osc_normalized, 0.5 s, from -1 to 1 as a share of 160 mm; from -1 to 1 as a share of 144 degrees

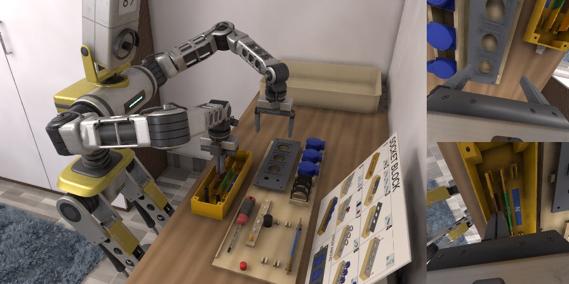R 358 48 44, 0 0 -100, 100 -3 0, 2. L 490 241 100, 0 0 -100, -100 3 0, 103. Base. Camera 675 -836 707, -31 80 -51, 94 34 -4

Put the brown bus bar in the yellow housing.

[0.000, -0.001, -0.102, 0.000, 0.000, 0.000, 1.00, 0.000, 0.000, 0.000, 0.000, 0.000, 0.000, -0.88, 0.000, 0.000, 0.000]
